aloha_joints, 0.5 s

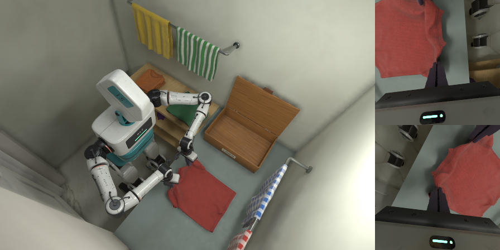R joints 94 28 -101 112 -97 76 -29, 420 -61 886, 13 6 -99, 90 41 14, 2. L joints 95 37 -103 117 80 -77 -12, 420 120 887, 16 -1 -99, -98 8 -16, 2. Torso joints 353. Base. Camera 682 -361 2303, -27 44 -86, 80 59 5
[1.666, 0.639, -1.797, 2.049, 1.400, -1.349, -0.215, 0.02, 1.643, 0.481, -1.768, 1.948, -1.699, 1.325, -0.514, 0.02, 0.353, 0.000, 0.000, 0.000]

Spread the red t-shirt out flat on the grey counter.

[1.615, 0.675, -1.847, 2.163, 1.256, -1.322, -0.092, 0.00, 1.599, 0.523, -1.821, 2.092, -1.869, 1.311, -0.206, 0.00, 0.354, 0.000, 0.000, 0.000]
